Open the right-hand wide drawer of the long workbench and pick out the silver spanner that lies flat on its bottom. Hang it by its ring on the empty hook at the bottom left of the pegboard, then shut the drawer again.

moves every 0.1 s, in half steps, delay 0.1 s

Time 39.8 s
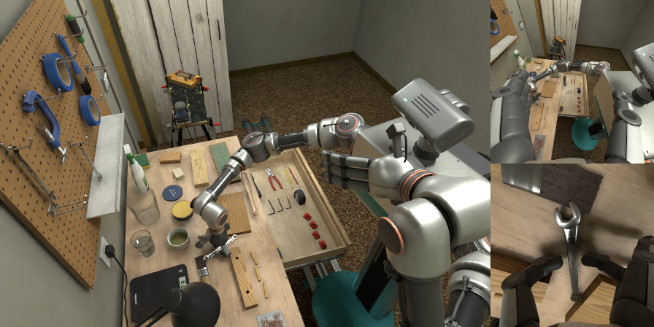C545 R461789411496600496432500573026t500478629i523600632m500521630r477601631e503715485 L554610361477543587596497527126t500576645i523426647m500426647r477426647e576661277

Rm500495500
Rt500504500m500495500
Rt500503500m500495500
Rt500503500m500495500
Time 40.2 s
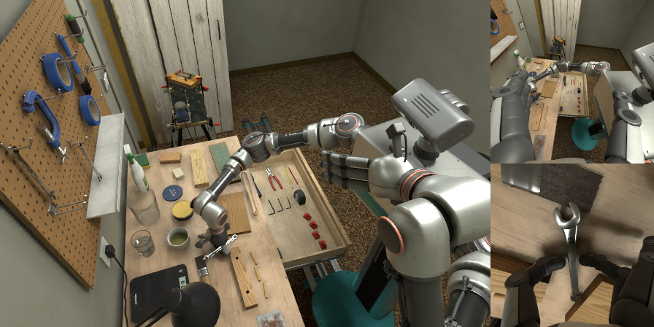C545 R461789411496600496432500573017t500482629i523602629m500516631r477600632e503715485 L554610361477543587596497527126t500576645i523426647m500426647r477426647e576661277

Rt500503500m500495500
Rt500504500m500494500
Rt500500499m500498499
Rt500501498i500497502m500496497r500501499
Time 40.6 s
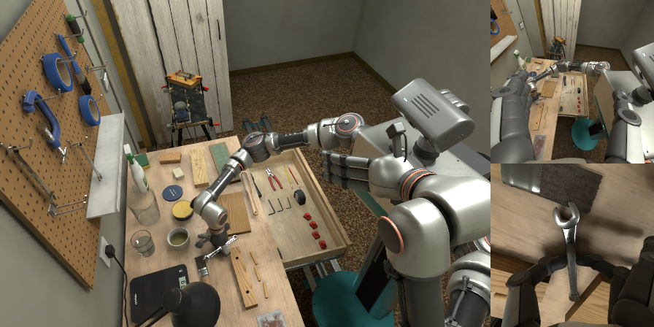C545 R461789411496600496432500573010t500484630i523602629m500512632r477600632e503715485 L554610361477543587596497527126t500576645i523426647m500426647r477426647e576661277

Rt500503497i500494505m500494495r500497502
Ri500494505r500494505
Rt500504498i500494505m500494498r500493505
Rt500504498i500494505r500495504
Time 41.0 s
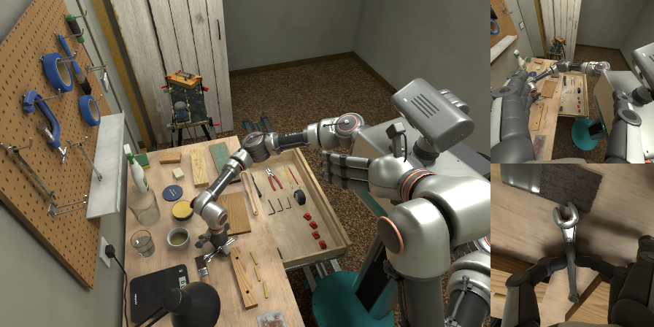C545 R461789411496600496432500573009t500484629i523597633m500510629r477595636e503715485 L554610361477543587596497527126t500576645i523426647m500426647r477426647e576661277

Rt500503499i500493505m500497500
Rt500504498i500493504m500497499r500496503
Ri500493504m500496499r500497502
Ri500493504r500496502
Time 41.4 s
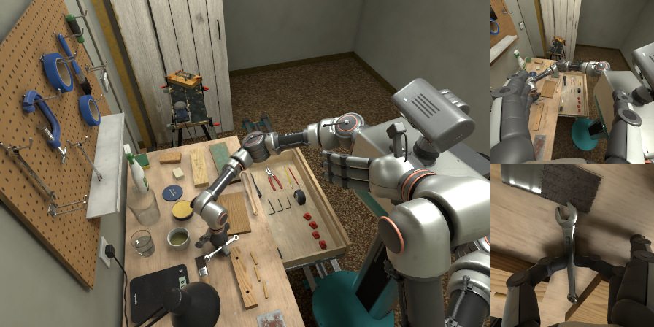C545 R461788411496600496432500573007t500485629i523589639m500509630r477593637e502714485 L555610361477543587596497527126t500576645i523426647m500426647r477426647e576661277

Ri500493504
hold
Rt500505498i500493504r500498501
Ri500494503m500494497
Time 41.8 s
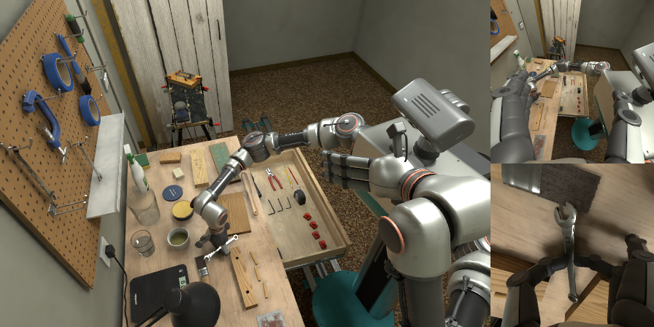C545 R461788411495600496432499573007t500485629i523585642m500509630r477590639e502714485 L555610361477543587596497527126t500576645i523426647m500426647r477426647e576661277

R502500500t500508496i500495502m500490495r500501500
R502496500t500508495i500496502
R500490498t500510494i500497502m500489495r500501499
R500486498t500510494i500497501m500492498
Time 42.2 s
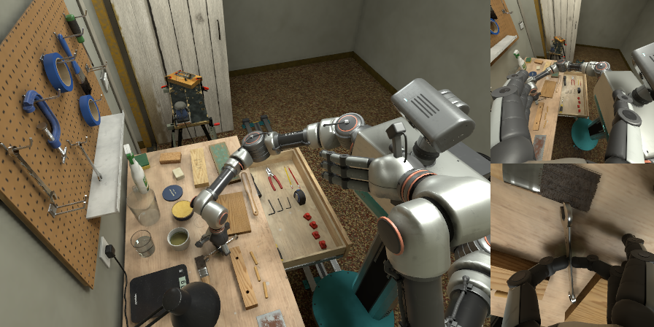C545 R461787411495600496432499573001t500487629i523581643m500505627r477588641e502714486 L554610361477543587596497527126t500576645i523426647m500426647r477426647e576661277

R500482500i500497501r500501499
R500478500m500492497
R500472500t500509495m500491496
R500468500m500490495
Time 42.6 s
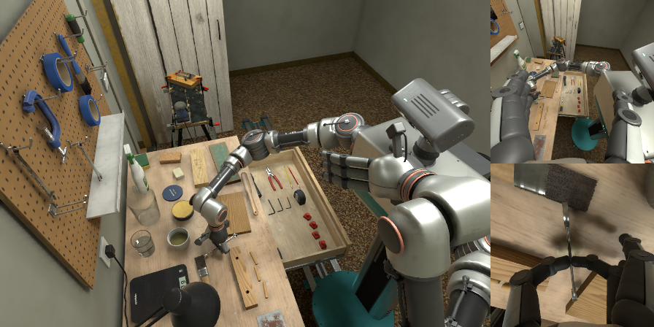C545 R461783411496600496432500573000t500489629i523578645m500506629r477585643e502713486 L554610361477543587596497527126t500576645i523426647m500426647r477426647e576661277

R500464500
R498460500
R498460500
R500466500
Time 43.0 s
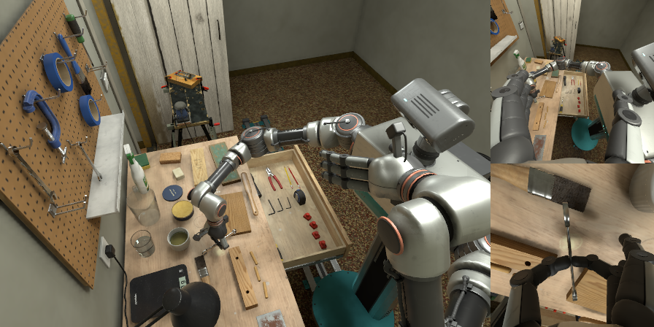C545 R461775411495600496432500573000t500489629i523578645m500506630r477584643e501709488 L554610361477543587596497527126t500576645i523426647m500426647r477426647e576661277

R500480500
hold
hold
R500500500
hold
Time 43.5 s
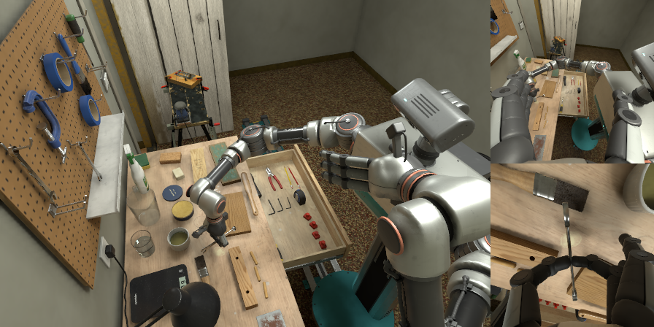C545 R461771411496600496432500573000t500489629i523578645m500506630r477584643e500707488 L554610361477543587596497527126t500576645i523426647m500426647r477426647e576661277

hold
B500500505
B500500519
B500500537
B500500550
B500500554
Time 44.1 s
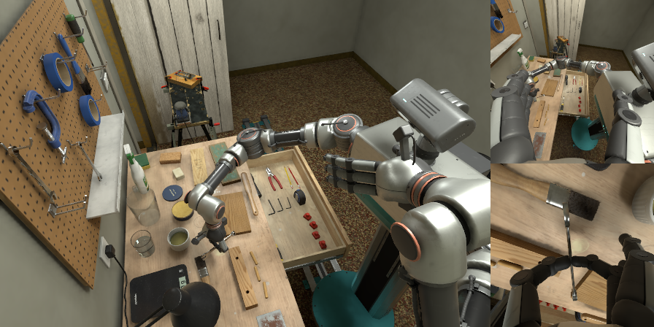C545 R461772399496600495426501568000t500489629i523578645m500506630r477584643e493707475 L558610356471543585594497534126t500576645i523426647m500426647r477426647e590661272

B500500549
B500500536
B500500517
hold
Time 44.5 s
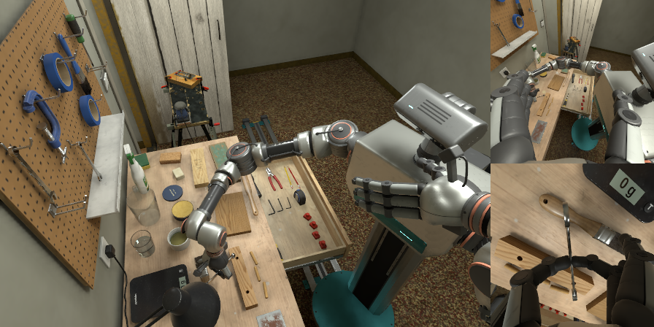C545 R465771377497600495418500558000t500489629i523578645m500506630r477584643e487707460 L567610346460543581589497546126t500576645i523426647m500426647r477426647e604661269

hold
hold
hold
hold
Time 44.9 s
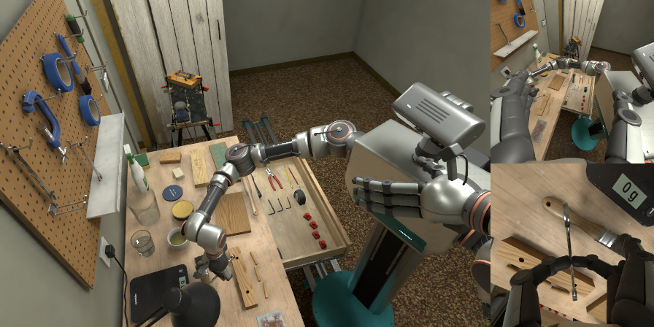C545 R464771377497600495418500558000t500489629i523578645m500506630r477584643e487707460 L566610347460543581589497546126t500576645i523426647m500426647r477426647e605661269

hold
hold
hold
R506486516496506494500
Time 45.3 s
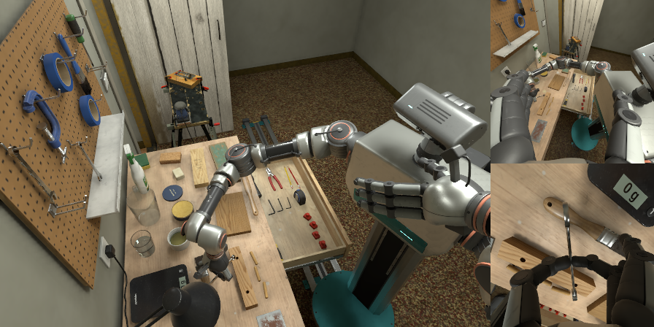C545 R464771376497600495418500558000t500489629i523578645m500506630r477584643e487707460 L566610347460543581589497546126t500576645i523426647m500426647r477426647e605661269

R516468533491514485500
R521456547486520476500
R522448554484522471500t500509494m500490496
R521444556484526467500
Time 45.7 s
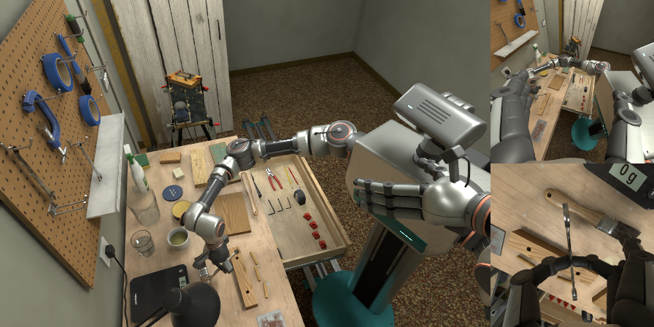C545 R468764384508599487426515566000t500489629i523578645m500506630r477584643e489706473 L566610347460543581589497546126t500576645i523426647m500426647r477426647e605661269

R521444551484528462500
R520446544484526462500
R515446540486526463500
R513448534487526461500m500488492
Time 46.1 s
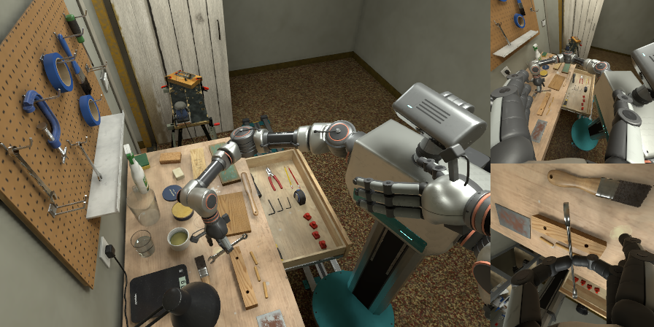C545 R473751394530591472448540576000t500490628i523578645m500507632r477584643e492704487 L566610347460543581589497546126t500576645i523426647m500426647r477426647e605661269

R511450529487526461500
R509454524487526461500
R506454520487524461500
R504456515487524461500
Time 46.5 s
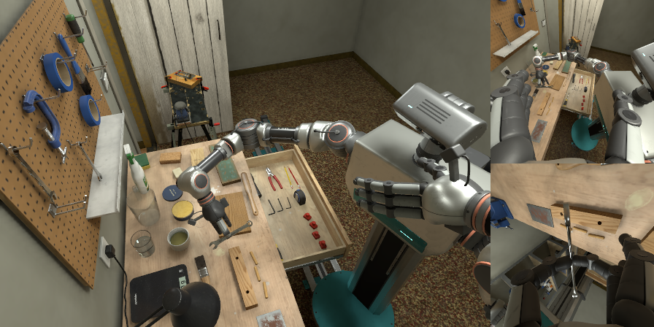C545 R476741400545578457475557578000t500490628i523578645m500507632r477584643e495703493 L566610347460543581589497546126t500576645i523426647m500426647r477426647e605661269

R504458511488524459500
R501458507488524459500
R498460504487524461500
R497462501487524461500
